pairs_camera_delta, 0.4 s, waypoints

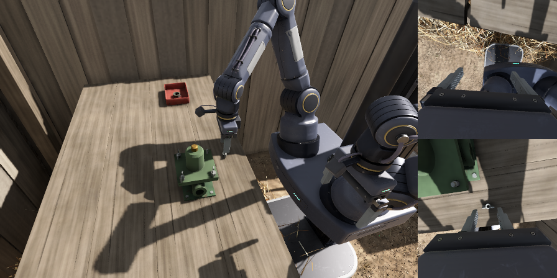R 57 19 859, 0 75 66, -15 -65 74, 44. L 306 138 552, 0 75 66, -29 -64 72, 110. Base. Camera 641, 0 -75 -66

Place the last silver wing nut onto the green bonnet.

R: position x=+1 y=+29 z=+28 rotation rx=+0.0 ry=-0.3 rz=-0.4 | L: position x=+0 y=+0 z=+0
